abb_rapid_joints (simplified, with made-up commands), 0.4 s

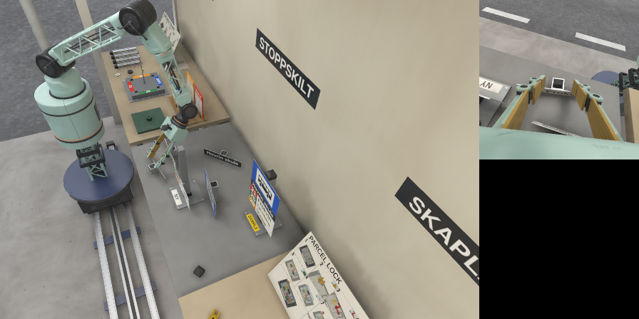R joints 42 55 106 139 -54 -19, 366 -549 84, -65 -12 -75, -19 98 0, 76. Torso joints 148. Base. Camera 259 -1764 1379, 30 60 -74, 91 -41 4
MoveAbsJ [42.4,55.2,106.2,139.3,-53.9,-18.7], v10, fine, tool0;
g_MoveTo 76.1;
Set_torso [148.4];
Set_base [0.0,0.0,0.0];

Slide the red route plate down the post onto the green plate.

MoveAbsJ [44.4,57.5,108.2,135.4,-50.3,-15.5], v150, fine, tool0;
Set_base [0.0,-0.1,0.0];
